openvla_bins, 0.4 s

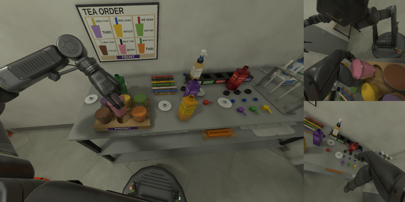R 487 -42 243, 1 65 76, 17 -75 64, 96, tips 15 -12 123, 21 106 124, 4 106 125, -13 107 122, -28 104 102. L -160 -4 443, 20 50 84, -66 -56 50, 70, tips 15 -4 125, 24 -89 125, 6 -89 125, -10 -43 56, -22 -42 51. Base. Head 10 45. Camera 531, -1 -65 -76

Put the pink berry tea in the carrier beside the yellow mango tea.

128 128 128 128 128 128 255 128 128 128 128 128 128 128 128 128 128 128 128 128 128 128 127 144 147 129 130 130 146 128 128 128 128 128 128 128 128 128 128 128 128 128 128 128 128 128 128 128 128
